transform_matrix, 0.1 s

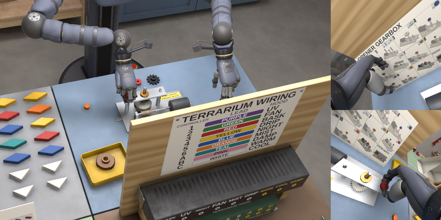R 587 -170 111, 0 1 -100, 99 -15 0, 19, tips 8 30 123, 24 62 125, 8 64 125, -9 40 58, -21 40 53. L 769 102 222, 0 0 -100, -100 7 0, 59, tips 15 -10 124, 24 -83 126, 7 -83 125, -10 -40 66, -21 -39 59. Camera 1674 -745 1571, -52 36 -78, 43 89 13
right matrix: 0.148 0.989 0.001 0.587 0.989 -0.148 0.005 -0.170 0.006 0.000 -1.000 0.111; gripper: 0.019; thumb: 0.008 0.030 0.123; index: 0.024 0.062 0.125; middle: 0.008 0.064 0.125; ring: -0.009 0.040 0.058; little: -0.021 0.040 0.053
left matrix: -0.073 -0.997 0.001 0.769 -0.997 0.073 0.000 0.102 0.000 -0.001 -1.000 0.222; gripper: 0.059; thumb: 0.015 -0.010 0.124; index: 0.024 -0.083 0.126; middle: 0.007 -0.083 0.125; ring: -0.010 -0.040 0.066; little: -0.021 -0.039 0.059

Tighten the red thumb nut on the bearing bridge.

right matrix: 0.559 0.829 -0.001 0.587 0.829 -0.559 -0.003 -0.170 -0.003 0.001 -1.000 0.112; gripper: 0.003; thumb: 0.021 0.060 0.110; index: 0.021 0.047 0.120; middle: 0.006 0.047 0.118; ring: -0.010 0.041 0.056; little: -0.021 0.041 0.052
left thumb: 0.015 -0.009 0.124; middle: 0.007 -0.084 0.125; ring: -0.010 -0.040 0.065
